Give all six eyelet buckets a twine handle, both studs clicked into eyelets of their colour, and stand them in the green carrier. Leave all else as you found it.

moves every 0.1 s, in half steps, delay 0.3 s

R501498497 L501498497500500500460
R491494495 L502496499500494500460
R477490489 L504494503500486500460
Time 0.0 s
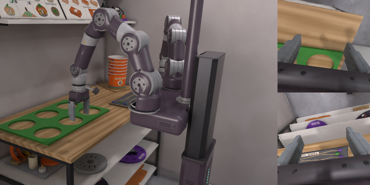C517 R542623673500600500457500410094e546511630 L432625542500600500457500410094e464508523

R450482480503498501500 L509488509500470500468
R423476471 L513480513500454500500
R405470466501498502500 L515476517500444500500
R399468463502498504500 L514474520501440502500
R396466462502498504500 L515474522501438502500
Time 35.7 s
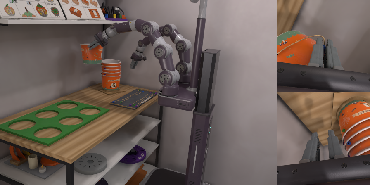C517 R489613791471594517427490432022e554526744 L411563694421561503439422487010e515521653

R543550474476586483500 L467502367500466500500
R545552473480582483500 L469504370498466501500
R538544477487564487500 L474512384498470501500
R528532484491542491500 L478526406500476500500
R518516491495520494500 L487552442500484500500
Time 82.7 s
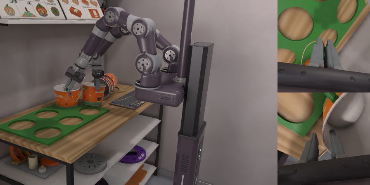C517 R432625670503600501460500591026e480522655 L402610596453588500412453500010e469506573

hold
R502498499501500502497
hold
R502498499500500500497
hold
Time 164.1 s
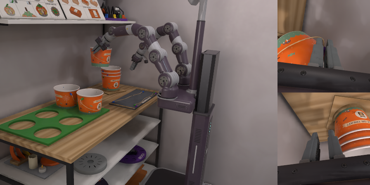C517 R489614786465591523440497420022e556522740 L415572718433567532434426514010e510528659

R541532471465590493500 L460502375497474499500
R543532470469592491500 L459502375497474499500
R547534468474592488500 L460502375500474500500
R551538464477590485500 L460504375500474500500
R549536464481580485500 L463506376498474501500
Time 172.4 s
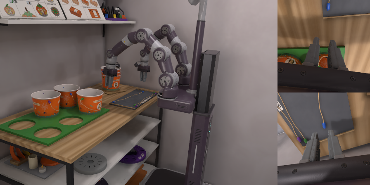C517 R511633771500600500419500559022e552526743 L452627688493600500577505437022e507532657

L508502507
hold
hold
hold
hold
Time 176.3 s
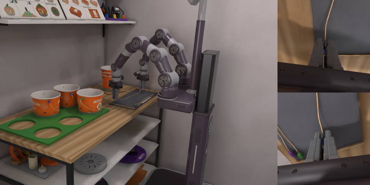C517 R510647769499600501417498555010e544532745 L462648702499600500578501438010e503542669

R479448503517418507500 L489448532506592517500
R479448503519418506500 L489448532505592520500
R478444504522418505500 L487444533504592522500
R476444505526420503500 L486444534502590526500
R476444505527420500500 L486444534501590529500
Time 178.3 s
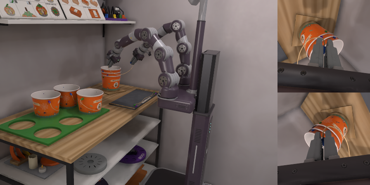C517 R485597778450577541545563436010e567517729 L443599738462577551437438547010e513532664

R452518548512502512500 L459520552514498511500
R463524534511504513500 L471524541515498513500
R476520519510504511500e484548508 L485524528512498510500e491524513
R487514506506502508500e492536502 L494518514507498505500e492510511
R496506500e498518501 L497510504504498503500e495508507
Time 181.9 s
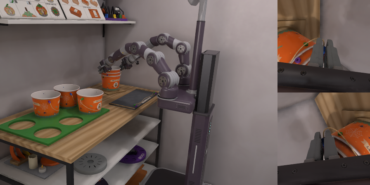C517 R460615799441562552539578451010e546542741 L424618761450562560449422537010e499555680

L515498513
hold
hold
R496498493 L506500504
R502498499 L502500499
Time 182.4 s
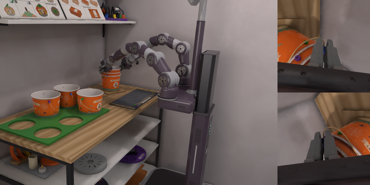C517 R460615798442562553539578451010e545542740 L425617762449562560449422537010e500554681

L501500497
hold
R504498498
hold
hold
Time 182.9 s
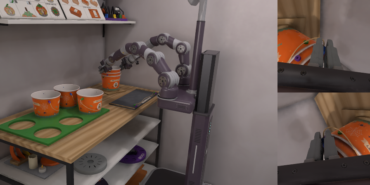C517 R460615798441562551539578451010e546542741 L425617762450562561449422537010e499555681

R502500499500500500512
R502498499
hold
hold
hold
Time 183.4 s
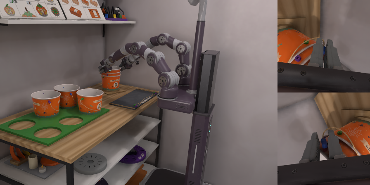C517 R460616798441562551539578451022e546542741 L425618762450562561449422537010e499555681

hold
R503498496
R510492493
R519484488 L504496498
R539468483 L503486496
R556458477 L503472496
R555460480 L503450496
R539470485 L501428497
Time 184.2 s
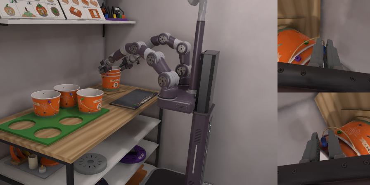C517 R462614797441562551539578451022e548541740 L425618762450562561449423537010e499555681

R521484492 L498412496
R507494496 L498406496500498500500
L501418497
L503436496
L501462497
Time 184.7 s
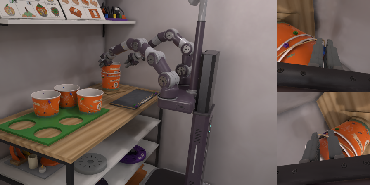C517 R473606793441562551539578451022e558533735 L425603762450562561449422537010e501549679

hold
L502498499
hold
hold
hold
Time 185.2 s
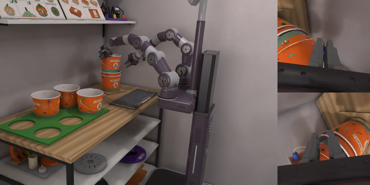C517 R473606793441562551539578451022e558533735 L425589762450562561449423537010e502545677

hold
R500496496 L503496496
hold
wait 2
R513502494488508499500 L501486497
R523508488476518496500 L500474496
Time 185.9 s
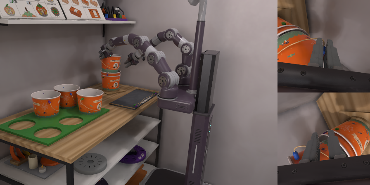C517 R473606793441562551539578451022e558533735 L425589762450562561449422537010e503545677

R530512485467526496500 L499466489500498500500
R538516481459534498500 L496462484500496500500
R543520479454540498500 L495462476500494500500
R549522473449550501500 L482472442500488500500
R557524467445562505500 L468484404500478500500
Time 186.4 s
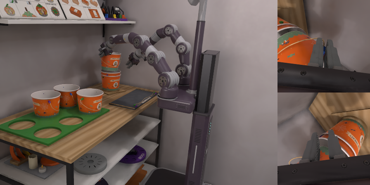C517 R479608790451575545529562427022e556523737 L425582760449562560448423536010e503544676

R560524464446570509500 L462494383500472500500
R561522465447576511500 L459500373498470501500
R564522466453578512500 L456502370497470499500
R565522468457580512500 L457500372499470498500
R565524468460580509500 L457502372500468500500
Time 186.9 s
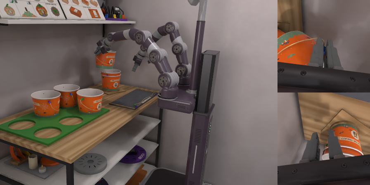C517 R492614784466590529482524404022e558521737 L417579740440562551443422527010e506536668

R566524467460580504500 L457500372498468501500
R568522466459582498500 L459502371498468501500
R568522466458580492500 L459500371500470500500
R570524465460580486500 L458502369498470501500
R574526464461580484500 L458504369497468499500
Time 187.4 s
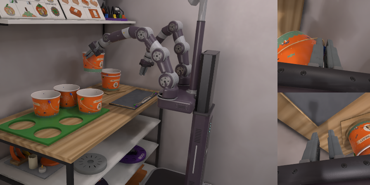C517 R512622774476596512415485449022e565519736 L404579702427562530438422509010e507529653

R579528461464580482500 L459504368500468500500
R581526460469576482500 L461504372498468501500
R566520467477558485500 L461506372498468501500
R547514477486538489500 L461506372498468501500
R525508488494518492500 L460506370498468501500
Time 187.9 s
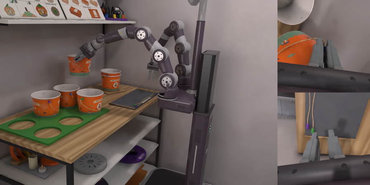C517 R532629764490599489404493527022e568519738 L393581667422562508437423492010e504530645

R512502496498506496500 L459508368498470501500
R503500501500500500500 L460506370501470502500
L463506371499468503500
R502498499 L464506373498468501500
L467504380498470501500
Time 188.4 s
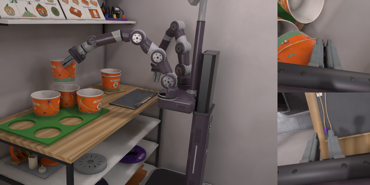C517 R538631761493598484410500544022e569519739 L383583636423563488441423477010e497534638

L474504406499478503500
L482502437499486503500
L494498470498492501500
hold
L503498501
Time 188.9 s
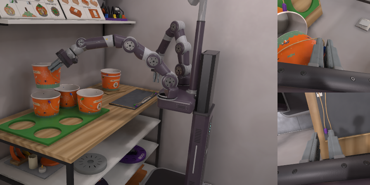C517 R538631761493598484410500544022e569519739 L374585606428562469449422463010e485545628

hold
L502498499
hold
R503500501
R502502504
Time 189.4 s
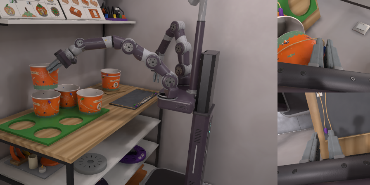C517 R538631761493598484410500543022e569519739 L373585604428562468449422463010e484546628

hold
hold
hold
B500503500
B500513500
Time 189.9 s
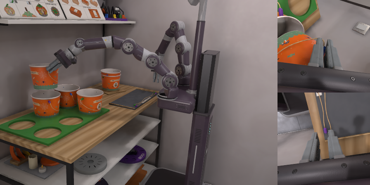C517 R538632762493598484410500543022e568519740 L373585604428562468449422463010e484546628

B500528500
B499542500
B499552500
L499504489503500501500 B499557500
B499559500
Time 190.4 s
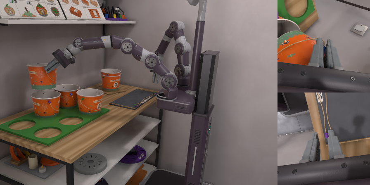C517 R534632753493598484410500544022e564519729 L370584596428562467450422463010e480546618

B499557500
B500551500
B500542500
B499530500
R505500506 B499516500
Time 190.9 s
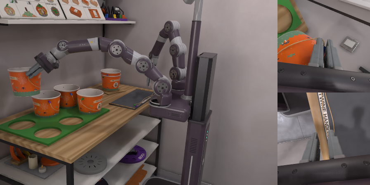C517 R523631725493599484410500544022e555519706 L358585568428562468450422462010e471546595

hold
hold
hold
R500498496
hold
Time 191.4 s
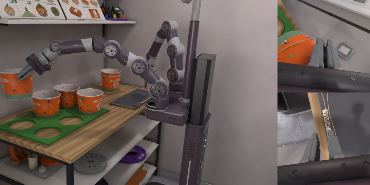C517 R519631716493598484410500544022e549519694 L355585558428562468450422463010e466546582

hold
hold
hold
hold
hold
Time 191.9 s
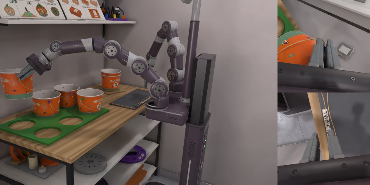C517 R519631715493599484410500543022e549519694 L354585558428562468450422462010e465546582

L503514501
L503532501
L503552501498500501500
L503570501
L503578501
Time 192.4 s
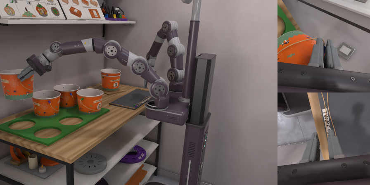C517 R519631716493598484410500543022e549519694 L354588559428562468450422462010e465546582

L503580501
L503578501
L503576501
L503556501
L503540501
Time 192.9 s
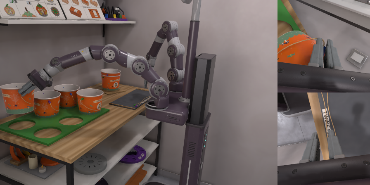C517 R519631716493598484410500543022e549519694 L355610559428562467450422463010e462553582

L503518501
hold
hold
hold
hold
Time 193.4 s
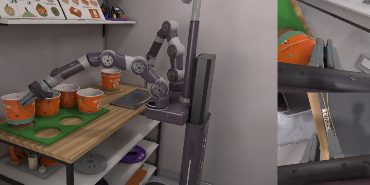C517 R519631716493598484410500543022e549519694 L355620559428562468450422463010e461559582

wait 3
L505510506
L509522509
L506524508
L502520504
L503518501
L504516498
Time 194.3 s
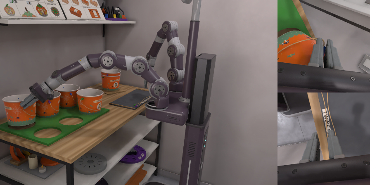C517 R519631716493598484410500543022e549519694 L355624560428562467450422463010e461560582

L504512496
L508512494
L509510491
L507508492
L504504496
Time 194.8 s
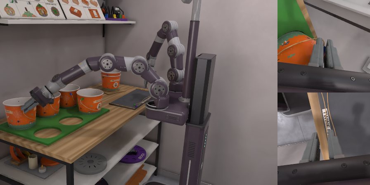C517 R519631716493598484410500543022e549519694 L356629559428562468450422463010e461564582

L504500498
hold
hold
L503498501500498500512
hold
hold
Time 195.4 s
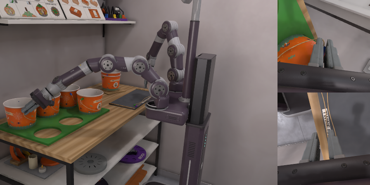C517 R519631716493598484410500543022e549519694 L357631558428562468450422463010e461564582

hold
hold
hold
L507494501
L514488502
L530478503
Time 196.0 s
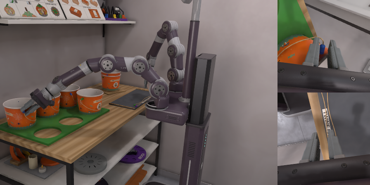C517 R519631716493598484410500543022e549519694 L357631558429562467450422462022e461564582

L551464504
L573460513508494503500
L592468528525484501500
L604484549545468500500
L609504567564452499500
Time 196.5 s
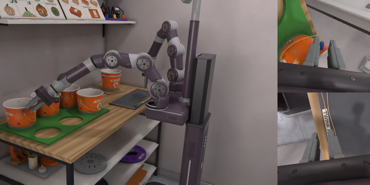C517 R519631716493599484410500543022e549519694 L367624560429562467451422460022e470556583

L611516577573442499500
L611518579576436496500
L613516580574432492500
L617516583568432489500
Re500502500 L620518585562430485500e548458516
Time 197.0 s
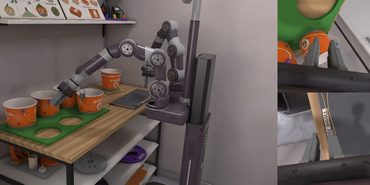C517 R519632716493598484410500543022e549519694 L393624575439575476478454414022e485544587

Re500502500 L623516586557430481500e539452516
Re500502500 L623516586551432477500e532452515
Re502502499 L623514586544434476500e527456518
Re502504499 L623514586536436473500e527466518
Re502504499 L623514586529442472500e525474519
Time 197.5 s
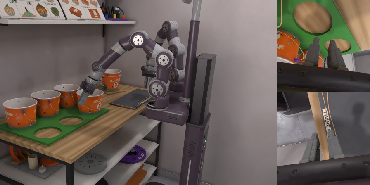C517 R519632716493598484410500543022e549519694 L427628600462592492544511411022e501530593

L625514586522448471500e527484518
Re502502499 L624512584515456472500e520484523
L624512584509468473500
L620512581505482478500
L605510568502492481500
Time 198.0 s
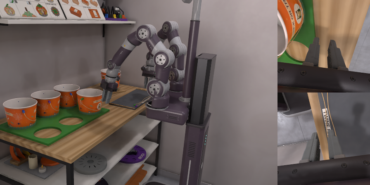C517 R519632716493598484410500544022e550520693 L457631620483599500583514445022e508524597

L578506549500498487500
L548502530500500491500
L520500513
hold
hold
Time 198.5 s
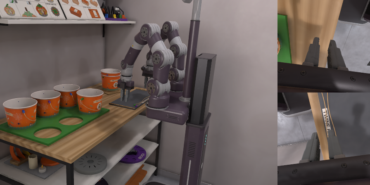C517 R519632716493598484410500543022e550520693 L483634638498600499590501456022e513523604

hold
hold
hold
L499500498
hold
hold
